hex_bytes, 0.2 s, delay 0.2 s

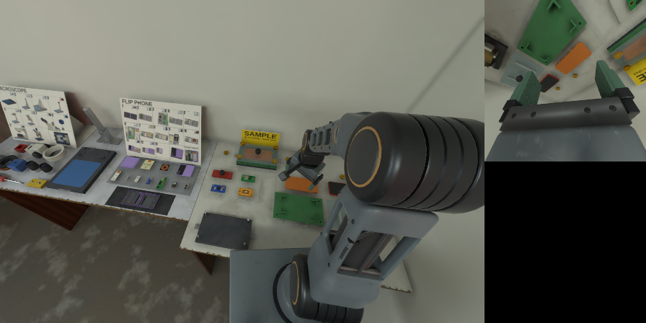R 213 563 397, 2 100 9, -68 -6 73, 94. Base. Camera 1583, 0 77 64, 100 0 0

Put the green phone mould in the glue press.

8C37D69D3869828BF3000800800800
